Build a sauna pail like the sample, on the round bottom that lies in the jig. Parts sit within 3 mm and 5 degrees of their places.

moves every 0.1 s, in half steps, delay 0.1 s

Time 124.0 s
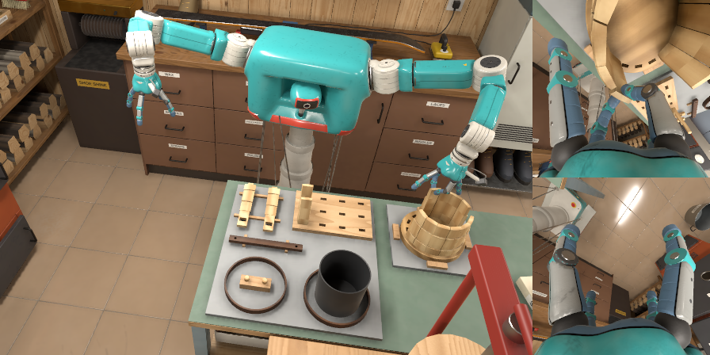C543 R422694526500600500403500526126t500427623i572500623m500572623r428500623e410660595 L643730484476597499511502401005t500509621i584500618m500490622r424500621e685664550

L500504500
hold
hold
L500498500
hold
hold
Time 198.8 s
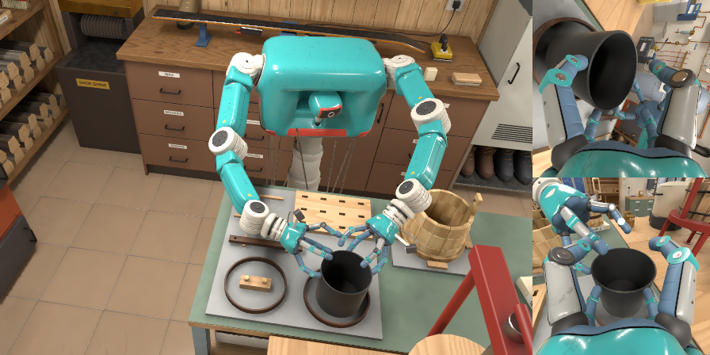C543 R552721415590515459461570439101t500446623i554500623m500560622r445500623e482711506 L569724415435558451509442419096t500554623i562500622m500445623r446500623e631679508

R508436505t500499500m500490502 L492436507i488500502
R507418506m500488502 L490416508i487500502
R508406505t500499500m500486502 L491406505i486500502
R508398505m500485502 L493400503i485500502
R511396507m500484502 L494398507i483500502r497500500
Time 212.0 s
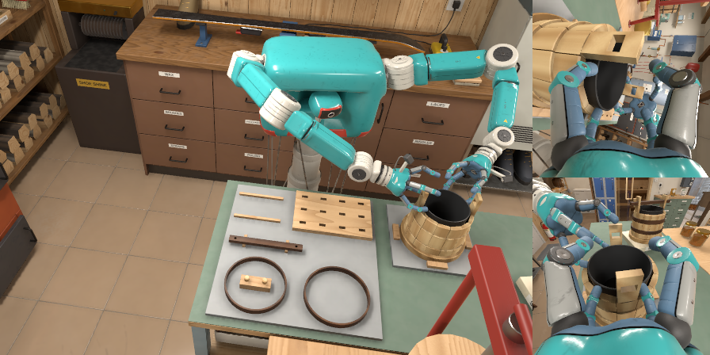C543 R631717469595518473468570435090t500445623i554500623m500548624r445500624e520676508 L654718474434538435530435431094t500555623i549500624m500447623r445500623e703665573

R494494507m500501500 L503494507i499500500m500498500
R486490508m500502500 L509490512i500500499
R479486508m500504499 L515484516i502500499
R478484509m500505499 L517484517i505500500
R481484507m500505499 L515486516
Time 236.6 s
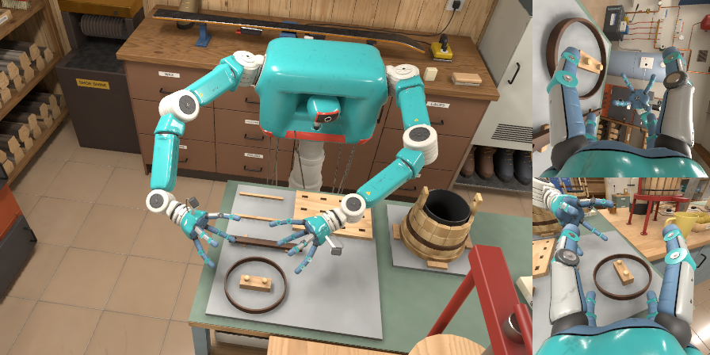C543 R484733431586514450456570444126t500427623i573500623m500572623r427500623e445686518 L525733428414531459511433427126t500573623i572500623m500428624r427500623e624693494

R513526495 L495530498
R515540490 L492544497
R519544488 L493548494
R520542490 L492546495
R518534491 L490540495
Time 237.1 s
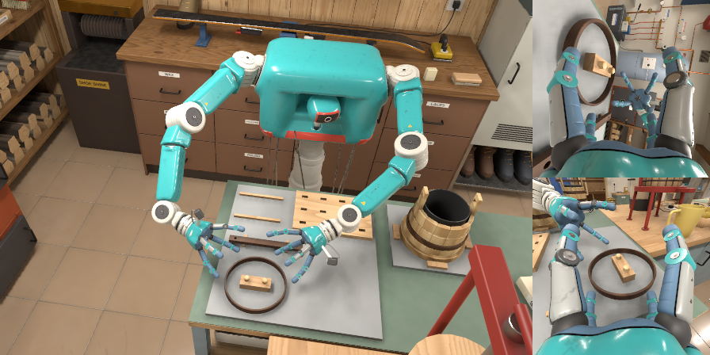C543 R488742428586514451456570444126t500427623i573500623m500572623r427500623e449694516 L523743427414531459511433427126t500573623i572500623m500428624r427500623e620701495

R516522492 L488524496
R515506494 L488508496
R512498498 L489498498
R511496500 L490496502
R511496502 L489496504
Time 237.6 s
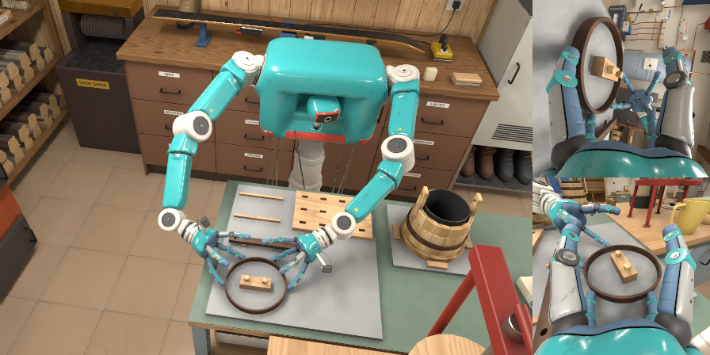C543 R492747426586514450456570444126t500427623i573500623m500574623r427500623e454701514 L520748425414531458511433427126t500573623i574500623m500428624r427500623e612706498

R513494501 L488494502
R511486502 L491484504
R507474502m500495503 L493472505i494500503
R505452502m500492504 L495452504i492500504
R506434504m500490504 L495434504i490500505
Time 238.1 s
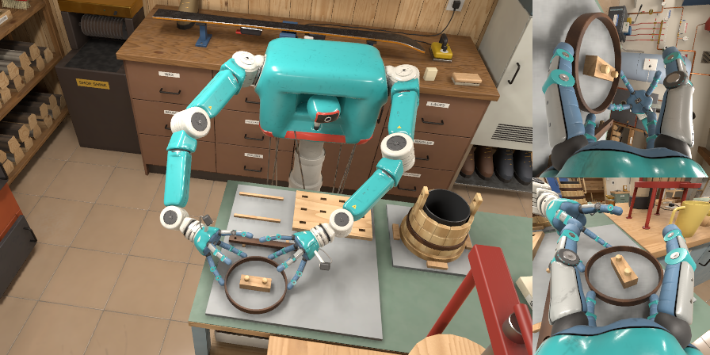C543 R493743426585515450455570444126t500427623i573500623m500579620r427500623e453697514 L519745425415531458511433427126t500573623i579500620m500427623r427500623e611704497

R506416504m500489505 L496414506i489500505
R505402502499498498500m500488505 L496400506i487500505
R505392502m500488505 L495392504i486500505
R506390504m500487505 L494388507i486500505
R508390503m500486505 L492388507i486500505
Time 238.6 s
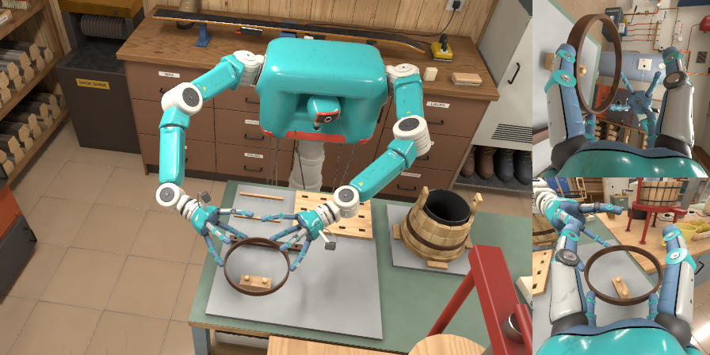C543 R493720426585515449454570444126t500427623i573500623m500577621r427500623e448679517 L519721425415532457511432427126t500573623i577500621m500427623r427500623e615686495

R510392503m500485505 L492390507i486500505
R510402503m500485505 L492402507i485500505
R508418503m500485505 L492418507501504504500i484500506
R510440503m500484505 L492440507i483500506
R510458503r501500500 L492460507i483500506
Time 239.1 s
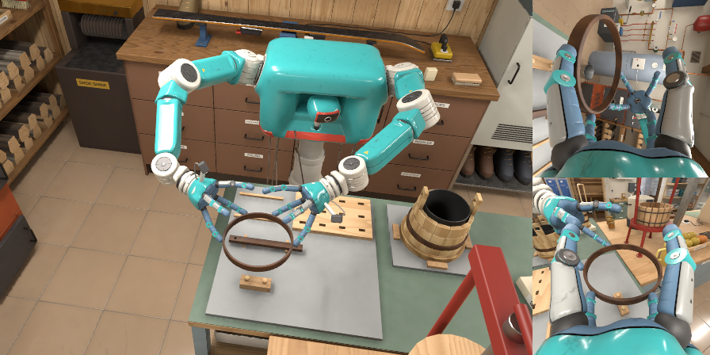C543 R492696426585515449454569445126t500427623i573500623m500575622r427500623e447664521 L519697425415532457512432427126t500573623i576500621m500427623r427500623e615666497

R510476505m500484505 L492478507i482500506
R510488505 Li481500506
Rm500484505 Li480500506
Li480500506
Li480500506 B500500501
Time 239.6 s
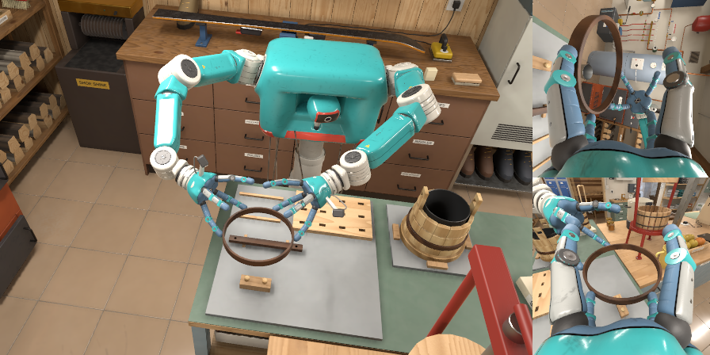C543 R492692426585515449454569445126t500427623i573500623m500574622r427500623e447661522 L519693424415532457512433427126t500573623i575500622m500427623r427500623e614662498

L490496508i480500506 B496500511
Rm500483506r502500501 Li480500506 B491500528
R517492506 L495494510i480500506 B486500542
R517492506 Li479500506 B484502548
Rm500482506 B486504546
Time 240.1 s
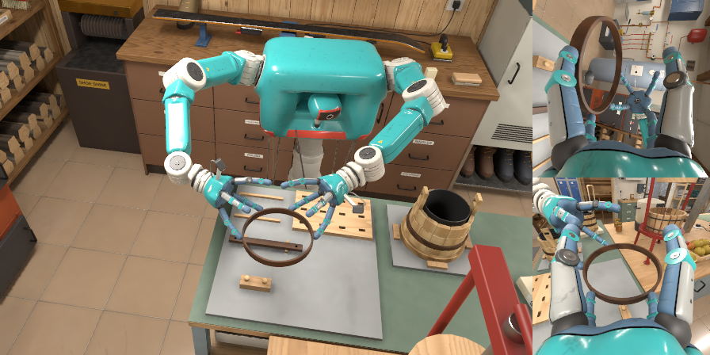C543 R506692425589516457459569441126t500427624i573500623m500574623r427500623e451661517 L533693426420532449518432429126t500573623i574500622m500427623r427500623e620662506

B490506537
hold
Rm500481505
R509496507 L486498508i478500507
hold
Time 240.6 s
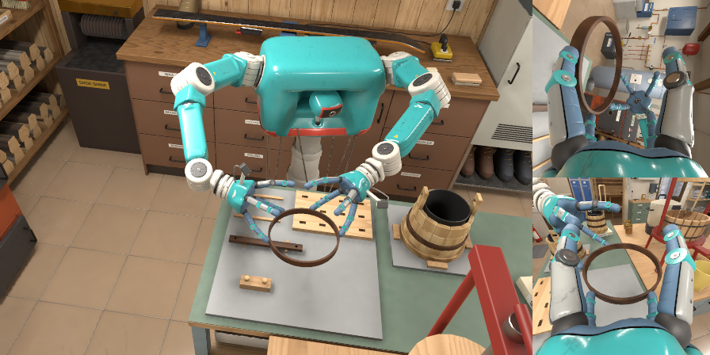C543 R518692424592516464463569438126t500427624i573500623m500573623r427500623e458661512 L546693427424532443524433430126t500573623i574500622m500427623r427500623e626662517

hold
R513496506500496496500 L487498505i478500506
R514496503r502500500 Lm500501500
hold
hold
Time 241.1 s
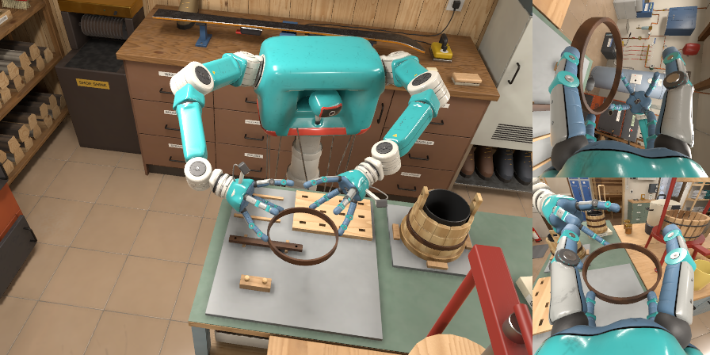C543 R518692424592516463463569438126t500427624i573500623m500573623r427500623e457661512 L545693428424532443524432430126t500573623i573500623m500427623r427500623e626662517

Rr502500501 Li478500505
B500500500
R521494509m500481506 L495496510
R532492518 L506494517500506504500
R550494524500496494500 L526496522498506505500
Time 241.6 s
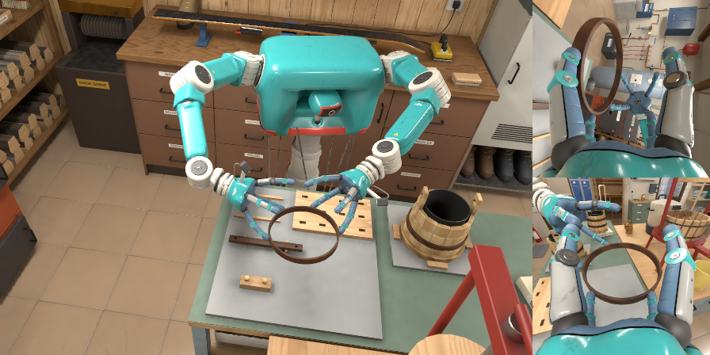C543 R519692426592516463463569438126t500427624i573500623m500573623r427500623e457660513 L547693429424532443524432430126t500573623i572500623m500427623r427500623e627661518

R566496528500498494500 L542500527498506507500i480500505
R583494537500498494500 L558496536497508508500
R594492544497498493500 L571494541495510508500
R597492547497500493500 L578496543495510510500i481500505
R598494548499500492500r503500502 L580496542495510510500
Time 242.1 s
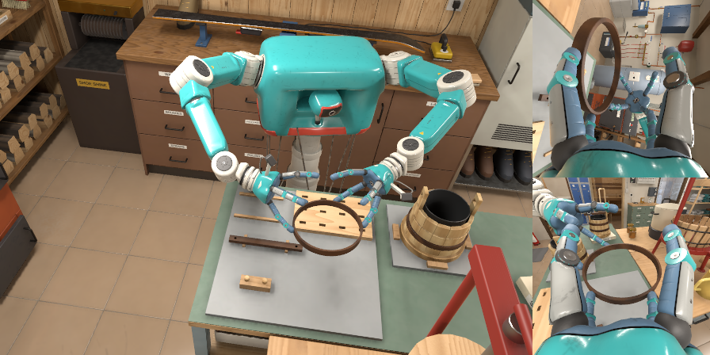C543 R536692433591513461463569438126t500427624i573500623m500573623r427500623e457658514 L564693436422528444524431432126t500573623i572500623m500427623r427500623e648662520

R598494548499500492500m500481505 L581496544495510510500
R598494548498500490500m500481505 L581496544496510512500i482500505
R590496545498500490500r503500501 L573496541495510510500
R581496540497500493500e509552479 L562496534495510510500
R574496536497500493500e513558478 L555496533495510510500
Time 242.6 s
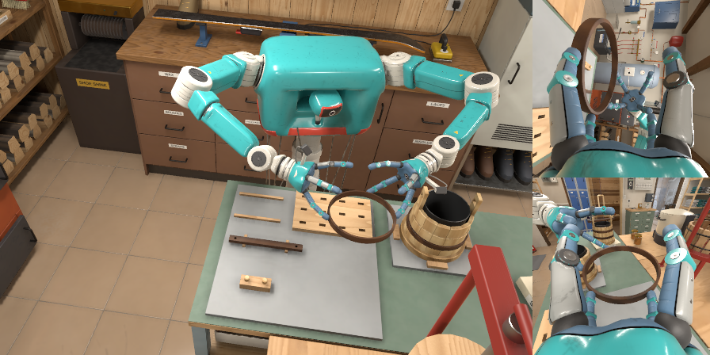C543 R558692443590509457463570439126t500427624i573500623m500571624r427500623e456664511 L588693445418521447526430433126t500573623i572500623m500427623r427500623e673668530

R567494536e523534481 L550496530497510510500i482500505
R563494536499498492500m500483504e539490485 L543496529497508510500i483500505
R560494535497500493500m500484504e547470489 L540496527497508508500
R567494536497500493500m500485504r503500501 L547496529497510508500e530514529
R580496542497500493500 L562496534495510510500i483500505e536516538
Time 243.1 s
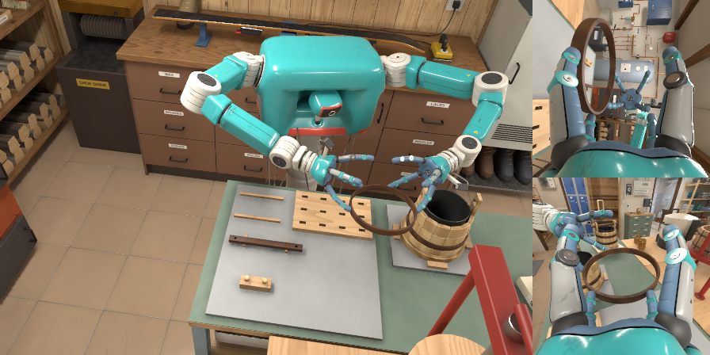C543 R572692450589506454464570439126t500427624i573500623m500570624r427500623e463666508 L604693451415515449527429434126t500573623i572500623m500427623r427500623e685672540

R592496546497502493500m500486504 L577496539494510513500e541522546
R598496550497502493500m500487504 L585496543494512513500e537518546
R596494551497502493500 L583496543496512512500i483500505
R593496548497502493500m500487504 L580496542496510512500
R595496547497502493500m500487504 L582496542496510512500
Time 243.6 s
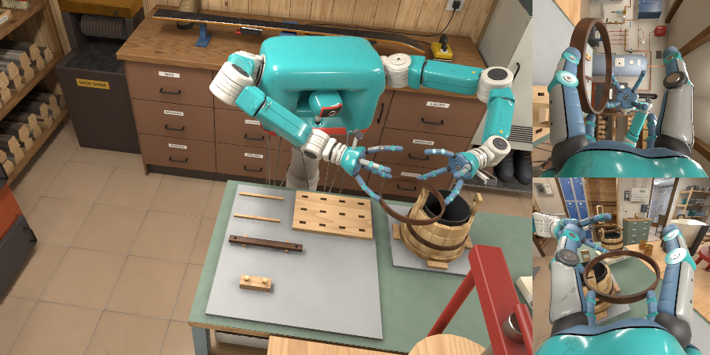C543 R594692461587501450463570439126t500427624i573500623m500571624r428500623e485656506 L627693461412506453529429436126t500573623i572500623m500427623r427500623e695675553

R597494547497502493500m500488504 L584498541496510512500
R597494547497502493500 L582496542496510512500i484500505
R594494545497502493500m500488504e593508514 L580496542495510510500
R589494543m500488504r501500501e588510518 L575496540497508510500i484500504
R581496538498500494500e575516518 L567496535499508509500i484500504
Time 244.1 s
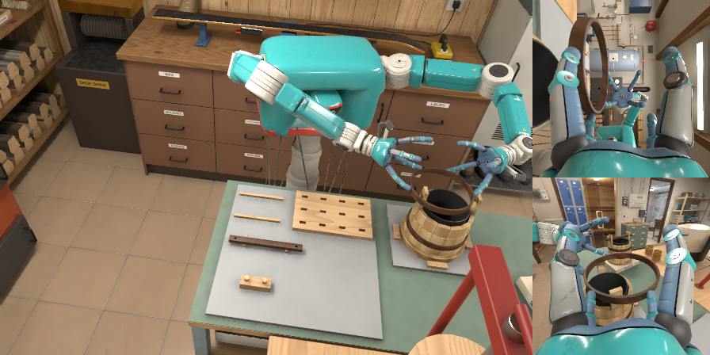C543 R618692472584497446463570439126t500427624i573500623m500572624r428500623e509655509 L652693470410498457531429437126t500573623i572500624m500427623r427500623e701677564

R565500531m500489504e559522514 L549500528498508507500
R542506520e539522507 L526508518i486500504
R523510510r503500500e522520502 L506510511
Rm500488504 L494504507i487500504
L491500505
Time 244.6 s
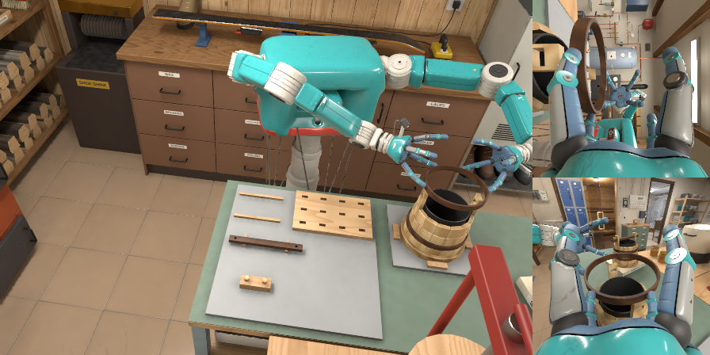C543 R629694478584497445463570439126t500427624i573500623m500573623r427500623e522658512 L663695475409496458532429437126t500573623i571500624m500427623r427500623e702678567

Rm500487504 Li487500504
R506496504 Li488500504
hold
hold
Rm500488503r501500501
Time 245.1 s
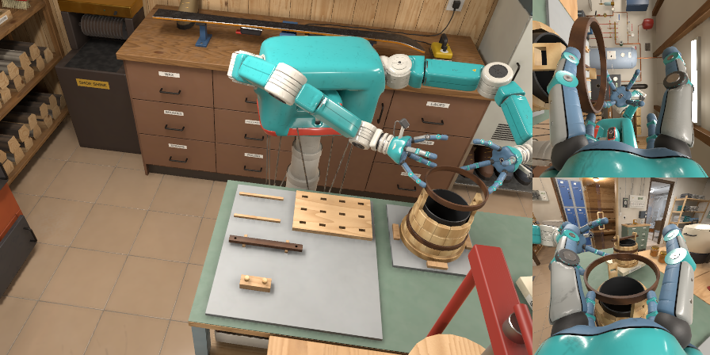C543 R629694478584496445463570439126t500427624i573500623m500572624r428500623e522658512 L663696475409496458532429437126t500573623i572500623m500428623r427500623e702679567

Li487500504
R505496502500498496500 L490494502
R504494499502498495500m500489503 L489494498503504503500
R504494494507498495500m500490503 L487494494507504502500i488500504
R503496492507496495500 L487494494507504502500m500499500
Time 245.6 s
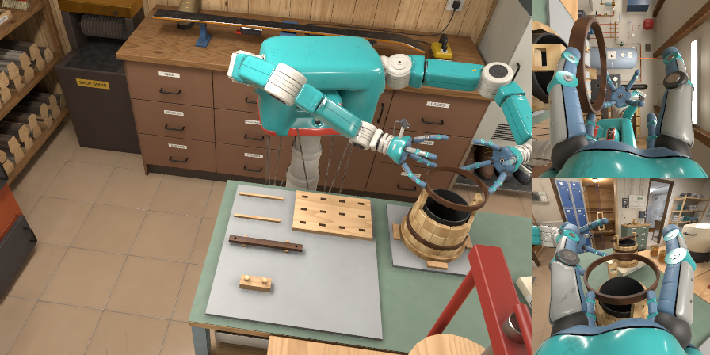C543 R629694477583497445463571440126t500427624i573500623m500571623r427500623e522659512 L663695474409497458532430436126t500573623i572500623m500428623r427500623e702679567

R502498495505496496500 L488496496505504502500
Rm500491504
L490496502m500501500
Rr503500502 Lm500501500
hold
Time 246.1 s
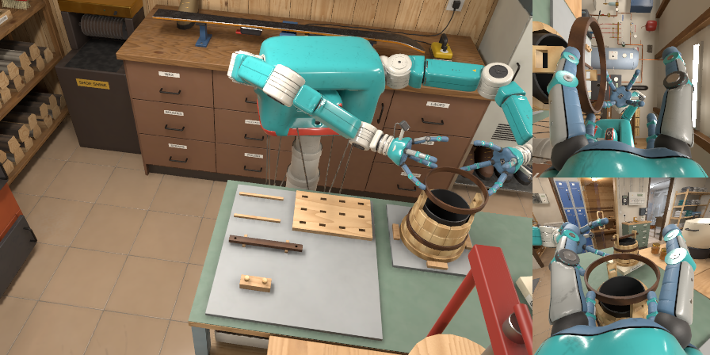C543 R628694476584498445464574443126t500427624i573500623m500573623r427500623e521659512 L663695473409499458531432434126t500573623i573500623m500427623r427500623e701678566

Rr502500501
hold
hold
R504498505 L491498504
R504502505 L489502506
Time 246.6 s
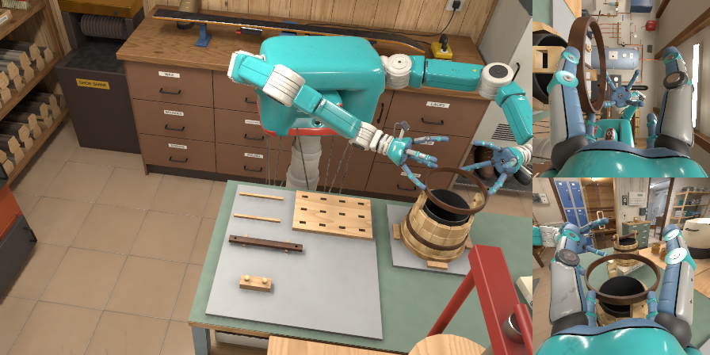C543 R628694476584498445464574443126t500427624i573500623m500573623r428500624e521659512 L663695473409499458531432434126t500573623i573500623m500428623r427500623e701678566

R504506505m500489503r501500500 L489506506
R504506505499498496500 L491506505
R506508504m500489503 L491506504
R506510504 L491506504
R505508502 L491508504
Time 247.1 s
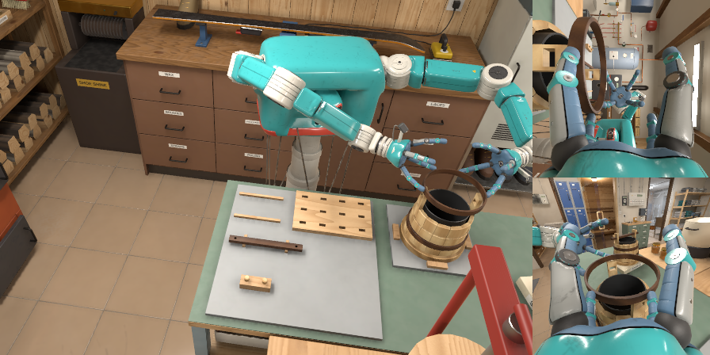C543 R628697476584497445464574442126t500427624i573500623m500573623r427500623e522661511 L663698473409499458531432434126t500573623i573500623m500427623r427500623e702679566

R503506503 L491506504
L491502504
hold
hold
hold
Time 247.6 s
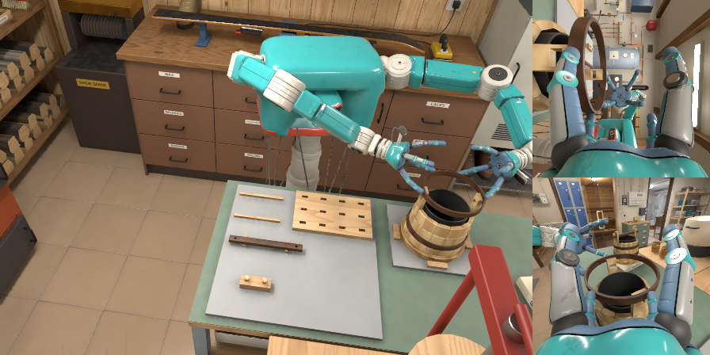C543 R628699476584497445464574442126t500427624i573500623m500572623r427500623e522662511 L663700474409499458531432434126t500573623i573500623m500427623r427500623e702680565

R505496502
Rm500490504
hold
hold
R505502502500498496500m500489504 L490500502501504502500
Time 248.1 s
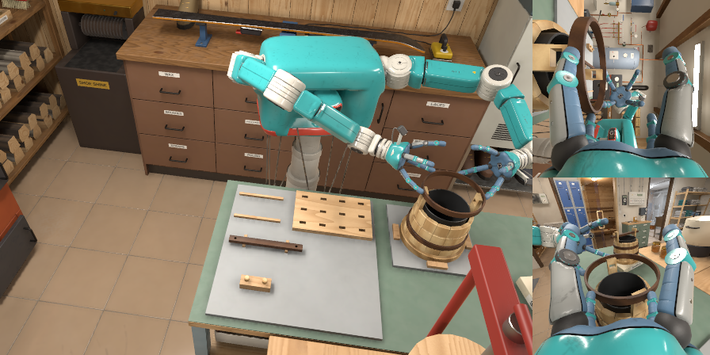C543 R628699476584498445464574442126t500427624i573500623m500573623r427500623e522662511 L663700474409499458531432434126t500573623i573500623m500427623r427500623e702680565

R505508502 L490506502503504501500i488500504
R505512502 L490510502e496502491
R503516503 L491516504e496504491
R503522503 L491522504
R505528502 L491530504
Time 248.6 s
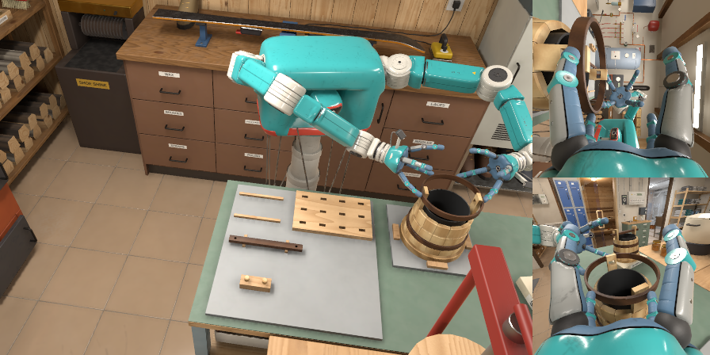C543 R628703476583497445465574443126t500427624i573500623m500573623r427500623e522665510 L663703473409500458530432433126t500573623i573500623m500427623r427500623e701680565

R505532502m500489504 L491532504
R505532502 L491532504
R503534503 L491534504
R503534503 L490534502
R505534502 L490534502
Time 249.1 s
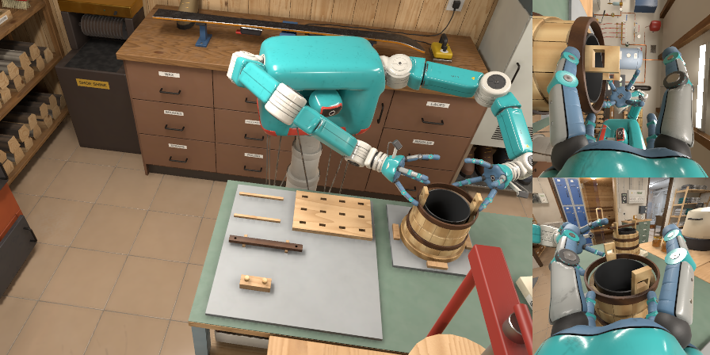C543 R628712476583497445465574443126t500427624i573500623m500573623r427500623e523672509 L663713473409500458530432433126t500573623i573500623m500427623r427500623e701685563

R505532502 L491532504
R506528504 L491528504
R506522504m500489503 L491524504
R503516503 L489518504
R503512503 L491512504
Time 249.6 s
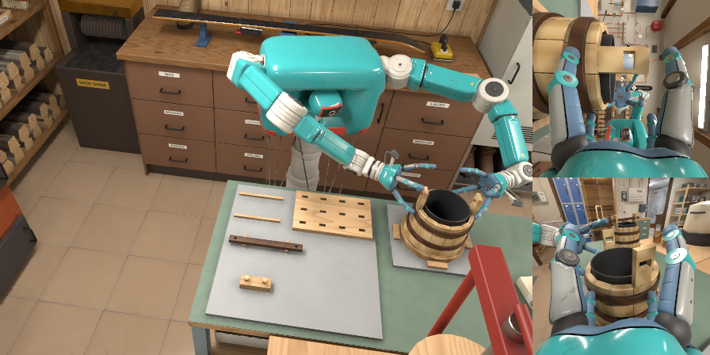C543 R628721476583497445465574443126t500427624i573500623m500573623r427500623e525680509 L663722473409500458530432433126t500573623i573500623m500427623r427500623e700690561

R501506502 L494506502
R496502501 L498502501
R494500500 L502500499
R492500501 L504500499i491500502
R487496505m500495502e492494495 L510496503i494500502
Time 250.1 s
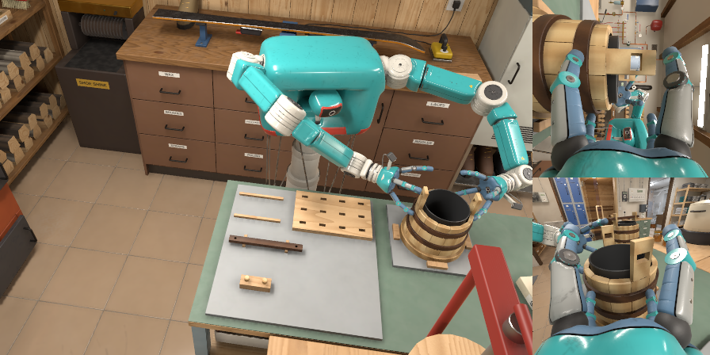C543 R627723476584497445465574443126t500427624i573500623m500568625r427500623e524682508 L664724473409500459530432433126t500573623i567500625m500427623r427500623e699692560

R480490510m500497501e488484496 L518490508i497500501
R473482514m500503499r501500500 L527484513i503500499
R472482517m500507498r499500500 L529480515i508500497
R483486513m500508498 L519484510i508500497
R494492507 L506492504i506500498
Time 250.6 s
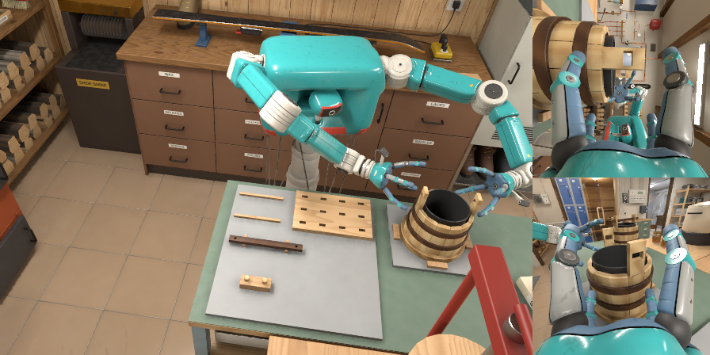C543 R621720479584496446466574442126t500427624i573500623m500569625r428500623e520678507 L669721475409499460530432433126t500573623i568500625m500427623r427500623e700691560

Rm500503499
L501498502
hold
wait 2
R496482501 L498482501
R487468501 L498464501501500497500
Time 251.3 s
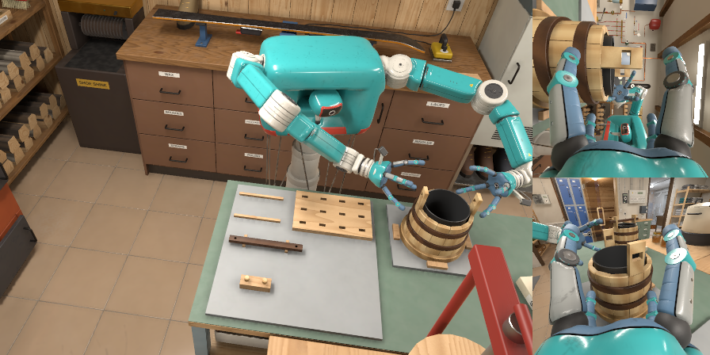C543 R621720479584496446466574442126t500427623i573500623m500573623r427500623e519677506 L670721475408499460530432433126t500573623i572500623m500427623r427500623e700691560

R456472496503500501500 L496442501506498487500
R421488489504502505500 L489430498512496474500e506426526
R394498485503504507500 L470438490520492458500
R380502482504506509500e409462492 L457454482526488445500
R375504481506506511500e406460500 L454466481530486439500
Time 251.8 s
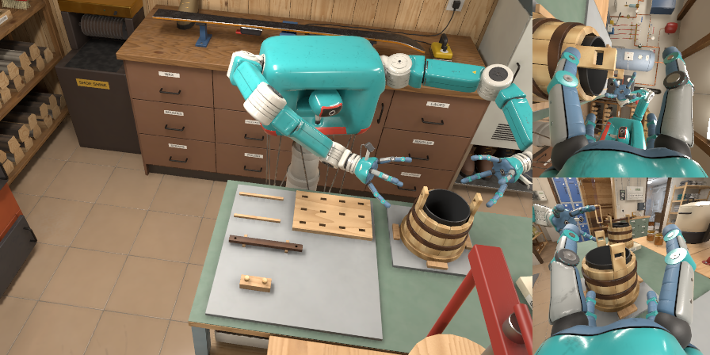C543 R605716476583500444463574444126t500427623i573500623m500573623r427500623e506669504 L667708474412520458520434427126t500573623i572500623m500427623r427500623e701677565

R376502483507506512500 L454470481533486440500t500496500i496500500m500505500r504500500
R376502483507508512500 L454472479536486442500t500488500i488500500m500512500r512500500
R375504481508508514500 L455474477537486441500m500512500r511500500
R375504481508508514500e404468528 L455474478537488441500t500491499i490500499m500511499r510500499e431424432
R375504481508508514500e403472537 L454474479538486443500t500494499i490500499m500511499r510500499
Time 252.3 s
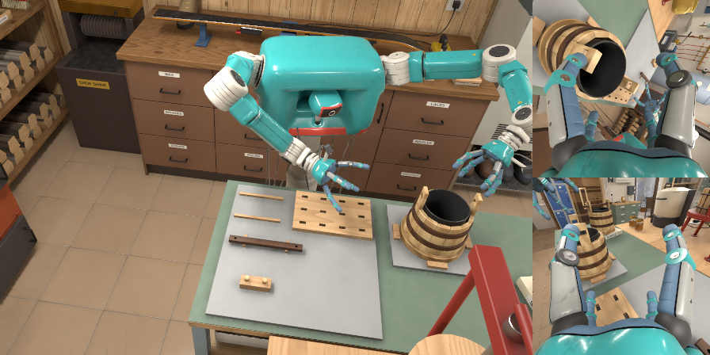C543 R571718471578513439451573452126t500427623i573500623m500573623r427500623e478659506 L655702468444575465497456410111t500563624i562500624m500438623r438500624e693658559

R378504482508508514500e390490544 L450472476541486444500t500494500i489500500m500512500r511500500
R376504483508508514500e377512553 L446476476541486446500t500494500i488500500m500513500r512500500
R375504481507508512500e382514562 L447490478534488455500t500493500i488500500m500513500r512500500
R375504481508506510500e400510568 L455508483526492467500t500492500i488500500m500512500r512500500
R382502483505506509500 L477524491515496484500t500492500i488500500m500511500r512500500
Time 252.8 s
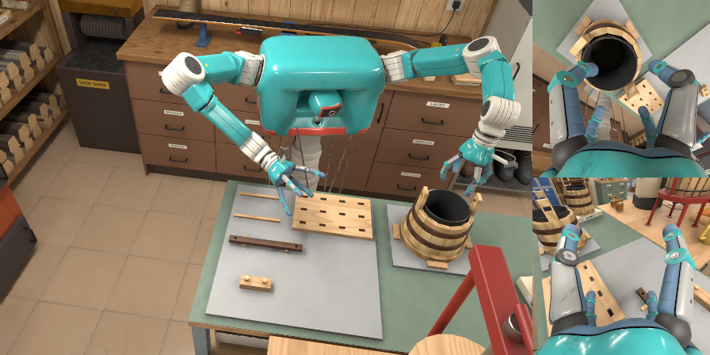C543 R537720465571527435439569461126t500427623i573500623m500573623r427500623e448657519 L643698462492599493496493400083t500552623i546500623m500456623r454500623e665644536

R391502484505506509500 L492530497t500492500i493500500m500505500r510500500
R417504489 L498520501t500492500i495500500m500505500r505500500
R446502493501502504500 L499504503t500488500i496500500r504500500
R473502497 Lt500496500i493500499m500507499r507500499
Lt500488497i478500493m500521494r521500493
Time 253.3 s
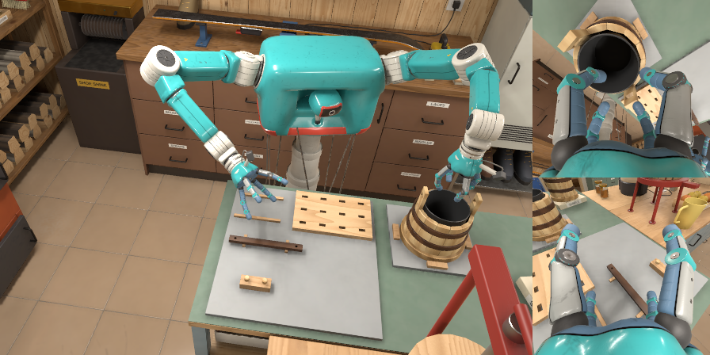C543 R511722461567534434433566466126t500427623i573500623m500573623r427500623e430662534 L640703461500600500497500400059t500539623i535500623m500466623r466500623e658646531

Lt500497500i497500500m500502500r503500500
Li506500502m500494502r494500502
Lr489500503 B499500499
Li506500501m500494501r494500501 B492500493
B478500481
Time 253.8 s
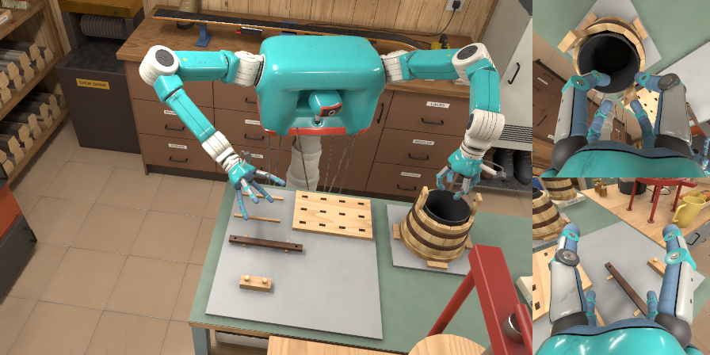C543 R510722461567534434433566467126t500427623i573500623m500573623r427500623e430662535 L640703461499600500497500400050t500533623i531500623m500470623r470500623e658646531

B464501469
R497490514 L497490514 B453500460
R498494507500500500500 L497494508 B446499453
R500498500 B444499445
B448499443
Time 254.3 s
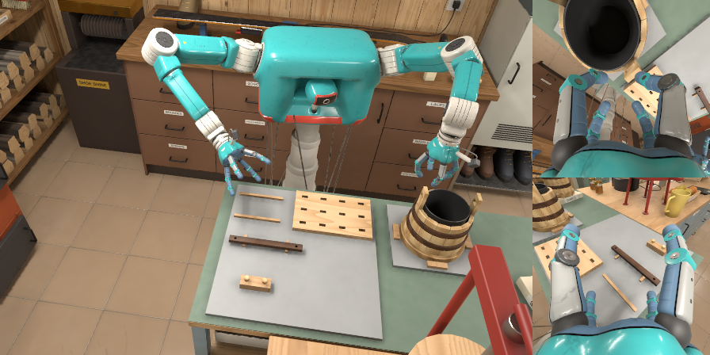C543 R498722487560534428430566473126t500427623i573500623m500573623r427500623e425662569 L627703474499600500488500401053t500533623i533500623m500467623r468500623e652646543

B456498447
L500500496 B467497454
B482496463
hold
R498502494 L498500494
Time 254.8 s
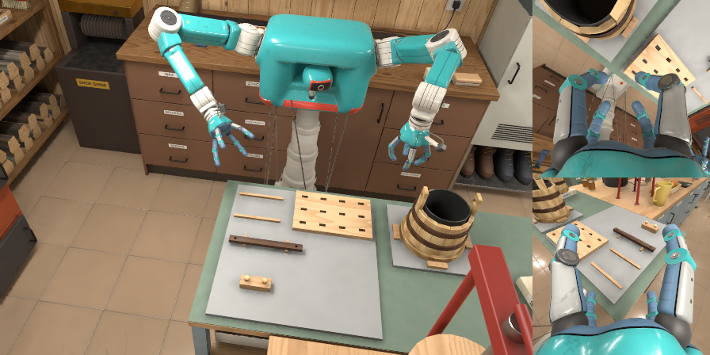C543 R485721516551534421427566482126t500427623i573500623m500573623r427500623e422662605 L611703488499600500476500403053t500533623i533500623m500467623r468500623e644646552

R505500496 L506500498
hold
hold
hold
R499498498
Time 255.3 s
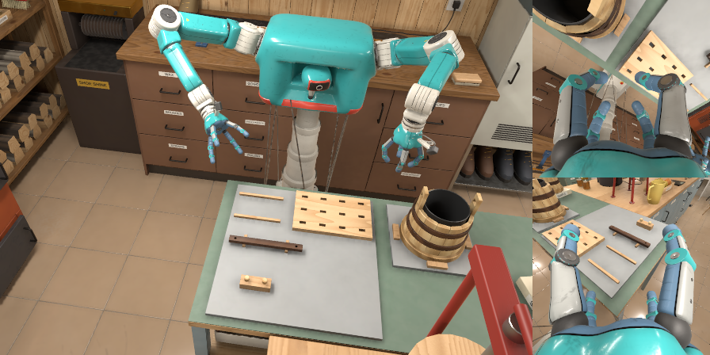C543 R482722517549534420427566484126t500427623i573500623m500573623r427500623e421662608 L608703486499600500474500404053t500533623i533500623m500467623r468500623e642646550

hold
hold
B500500500
B501500497
B503500488
